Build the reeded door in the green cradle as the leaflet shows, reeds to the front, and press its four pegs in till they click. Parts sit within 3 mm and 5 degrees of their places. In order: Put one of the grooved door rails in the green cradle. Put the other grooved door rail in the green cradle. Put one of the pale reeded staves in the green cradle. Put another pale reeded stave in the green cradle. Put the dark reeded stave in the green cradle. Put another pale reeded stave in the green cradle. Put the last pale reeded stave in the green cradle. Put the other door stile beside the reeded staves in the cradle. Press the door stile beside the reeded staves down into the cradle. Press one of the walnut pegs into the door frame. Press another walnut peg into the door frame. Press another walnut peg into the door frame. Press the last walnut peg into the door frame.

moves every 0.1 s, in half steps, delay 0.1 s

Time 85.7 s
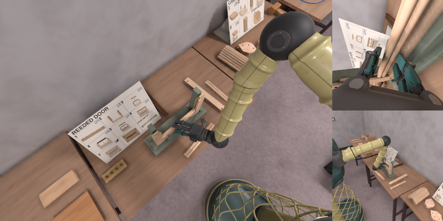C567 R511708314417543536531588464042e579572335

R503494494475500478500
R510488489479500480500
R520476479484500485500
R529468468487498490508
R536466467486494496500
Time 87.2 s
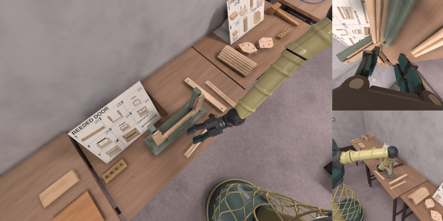C567 R533704300418547466557555439050e637579361

R532542491478484474500e453480488
R528546492482490463500e422462479
R525548496489496454500e407452471
R520544499495500453500e400448464
R514536502501504456500e405450461
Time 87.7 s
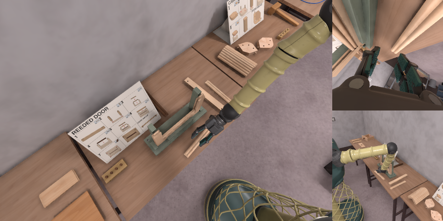C567 R541716299440565454574524437050e619570355

R510528502504506460500e413456460
R508522501505506466500
R506518501506504473500
R506514501506504477500
R504510501505504481500
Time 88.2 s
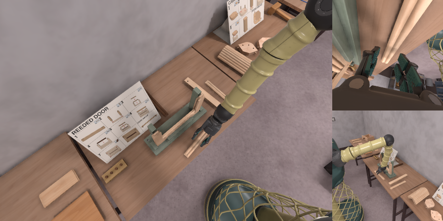C567 R543722300458581459575506434050e602562347

R502508500504502486500
R500504500501502492500
hold
hold
hold
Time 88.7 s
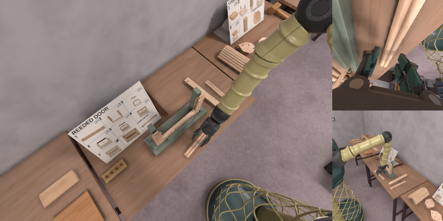C567 R543723300464585461574500432050e591558340

hold
hold
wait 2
R502512500500500498500
R502522500
R500524498
